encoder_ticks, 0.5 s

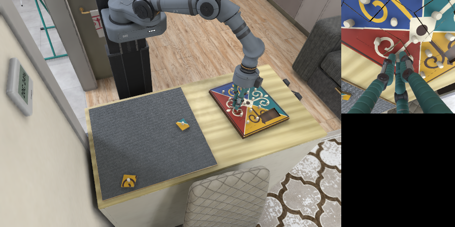R joints -35 -9 67 65 -28 53 38, 579 394 44, 16 -9 -98, -2 100 -9, 11. Torso joints 887. Base. Camera 1136 -127 921, -56 19 -81, 32 95 0
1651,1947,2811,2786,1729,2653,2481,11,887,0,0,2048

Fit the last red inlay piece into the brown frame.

1651,1947,2819,2784,1730,2646,2484,0,887,0,0,2048
